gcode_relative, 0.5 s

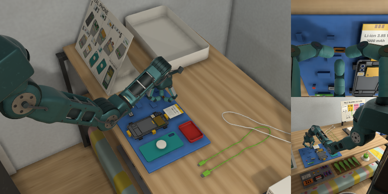R 606 -126 41, 1 0 -100, -88 -47 0, 18, tips 0 -19 137, 17 10 137, -12 7 134. Base. Camera -262 -603 1041, 60 38 -70, 49 -87 -5

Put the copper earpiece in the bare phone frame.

G91 G1 X-78.9 Y-40.7 Z-5.0 A0.0 B0.0 C0.0 S4.0
